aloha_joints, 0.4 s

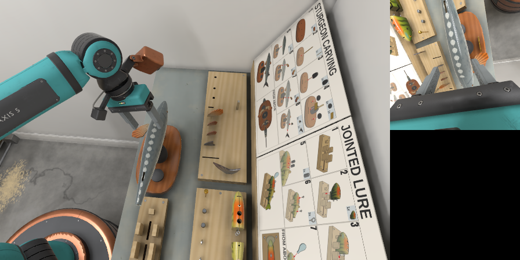R joints 13 -5 95 -20 84 -34, 598 -205 1069, 1 -36 -93, -37 86 -34, 71. Base. Camera 390 -524 1645, 40 30 -87, 56 -83 -3
[0.229, -0.079, 1.652, -0.355, 1.474, -0.598, 0.65, 0.000, 0.000, 0.000]

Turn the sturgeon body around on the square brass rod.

[0.394, -0.040, 1.629, -0.007, 1.547, -0.848, 0.65, 0.000, 0.000, 0.000]
